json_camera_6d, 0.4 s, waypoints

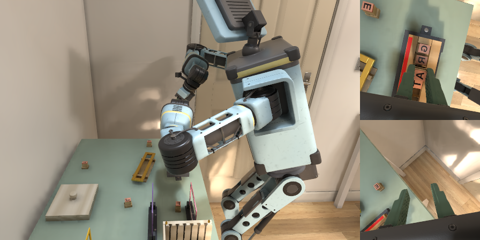R -23 -70 1293, -51 66 55, 42 -37 83, 38. L -17 104 1147, -7 72 69, 100 0 9, 19. Base. Camera 651, 4 -91 -42
{"right": {"position": [-0.023, -0.070, 1.293], "rotation": [-0.748, -0.658, 0.088, 0.420, -0.367, 0.830], "gripper": 0.038}, "left": {"position": [-0.017, 0.104, 1.147], "rotation": [-0.063, -0.698, 0.713, 0.996, 0.004, 0.092], "gripper": 0.019}, "base": [0.000, 0.000, 0.000]}

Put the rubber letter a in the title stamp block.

{"right": {"position": [-0.023, -0.070, 1.293], "rotation": [-0.748, -0.657, 0.088, 0.420, -0.367, 0.830], "gripper": 0.038}, "left": {"position": [-0.017, 0.120, 1.155], "rotation": [-0.063, -0.698, 0.713, 0.996, 0.005, 0.093], "gripper": 0.009}, "base": [0.000, 0.000, 0.000]}
